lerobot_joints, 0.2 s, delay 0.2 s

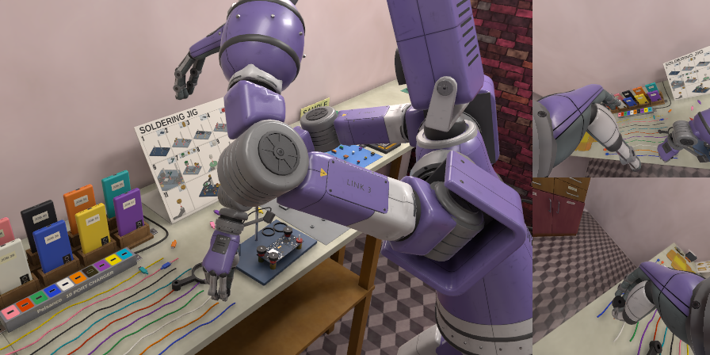R joints 94 16 -97 81 92 -42 -30, 464 99 58, 1 0 -100, 2 100 0, 19, tips 15 30 124, 24 64 125, 7 64 125, -10 41 58. L joints 138 34 -63 98 -97 111 -120, 465 110 541, 0 0 -100, -100 0 0, 96, tips 15 12 123, 21 -106 124, 4 -106 125, -13 -107 122. Torso joints 464. Base. Camera 111 870 877, 27 -81 -52, -94 -34 3
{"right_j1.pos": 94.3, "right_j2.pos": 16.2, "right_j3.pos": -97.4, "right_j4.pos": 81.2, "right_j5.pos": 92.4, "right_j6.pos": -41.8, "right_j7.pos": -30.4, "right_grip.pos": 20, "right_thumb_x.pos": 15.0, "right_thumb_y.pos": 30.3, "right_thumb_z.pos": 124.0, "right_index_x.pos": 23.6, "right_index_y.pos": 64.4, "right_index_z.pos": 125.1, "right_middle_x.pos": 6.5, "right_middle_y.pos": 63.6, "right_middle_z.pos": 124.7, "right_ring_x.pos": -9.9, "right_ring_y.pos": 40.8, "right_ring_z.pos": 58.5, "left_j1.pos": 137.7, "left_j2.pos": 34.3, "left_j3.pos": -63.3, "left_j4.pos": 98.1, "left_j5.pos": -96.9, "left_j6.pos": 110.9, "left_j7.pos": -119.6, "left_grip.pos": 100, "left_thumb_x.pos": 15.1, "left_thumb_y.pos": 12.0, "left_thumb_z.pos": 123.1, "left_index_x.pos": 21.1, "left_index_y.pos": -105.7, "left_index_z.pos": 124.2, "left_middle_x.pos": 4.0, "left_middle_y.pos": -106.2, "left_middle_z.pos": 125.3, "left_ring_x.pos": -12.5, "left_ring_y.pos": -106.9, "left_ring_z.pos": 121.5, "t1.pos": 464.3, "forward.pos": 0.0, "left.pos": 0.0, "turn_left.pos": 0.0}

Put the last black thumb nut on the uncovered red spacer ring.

{"right_j1.pos": 98.0, "right_j2.pos": 35.2, "right_j3.pos": -101.2, "right_j4.pos": 103.3, "right_j5.pos": 84.3, "right_j6.pos": -38.3, "right_j7.pos": -16.7, "right_grip.pos": 3, "right_thumb_x.pos": 16.1, "right_thumb_y.pos": 40.6, "right_thumb_z.pos": 121.1, "right_index_x.pos": 22.7, "right_index_y.pos": 58.4, "right_index_z.pos": 124.1, "right_middle_x.pos": 5.9, "right_middle_y.pos": 58.4, "right_middle_z.pos": 123.8, "right_ring_x.pos": -9.9, "right_ring_y.pos": 42.4, "right_ring_z.pos": 55.6, "left_j1.pos": 137.8, "left_j2.pos": 34.2, "left_j3.pos": -63.3, "left_j4.pos": 98.0, "left_j5.pos": -96.9, "left_j6.pos": 111.0, "left_j7.pos": -119.6, "left_grip.pos": 100, "left_thumb_x.pos": 15.1, "left_thumb_y.pos": 12.0, "left_thumb_z.pos": 123.1, "left_index_x.pos": 21.1, "left_index_y.pos": -105.7, "left_index_z.pos": 124.2, "left_middle_x.pos": 4.0, "left_middle_y.pos": -106.2, "left_middle_z.pos": 125.3, "left_ring_x.pos": -12.5, "left_ring_y.pos": -106.9, "left_ring_z.pos": 121.5, "t1.pos": 464.1, "forward.pos": 0.0, "left.pos": 0.1, "turn_left.pos": 0.0}
